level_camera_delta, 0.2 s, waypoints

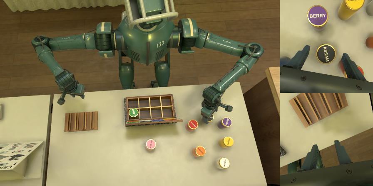R -332 1014 372, 0 100 0, -99 0 16, 40. L 376 1061 275, 26 94 -22, -66 1 -75, 78. Base. Camera 1929, 0 93 36, 100 0 0

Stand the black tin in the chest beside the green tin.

L499514499500500500497 B500500500
